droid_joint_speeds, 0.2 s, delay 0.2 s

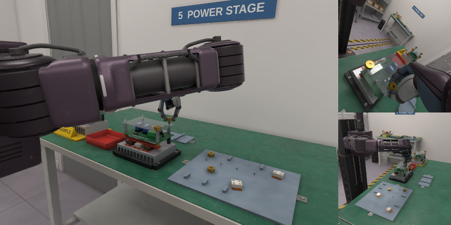R joints 99 34 -100 74 133 -74 -72, 521 -79 131, 1 0 -100, -28 96 0, 14, tips 11 26 104, 20 51 105, 6 54 105, -8 36 47, -18 35 42. Torso joints 564. Base. Camera -59 -476 324, 80 55 -24, 57 -82 2

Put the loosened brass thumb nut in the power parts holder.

[0.04, 0.16, 0.01, 0.11, -0.03, 0.04, 0.13, 1.00, 0.000, -0.007, 0.001, 0.000, 0.000, 0.000, -0.002, 0.004, 0.005, 0.000, 0.000, 0.000, 0.000, 0.000, 0.000, 0.000, 0.000, 0.000, 0.00]
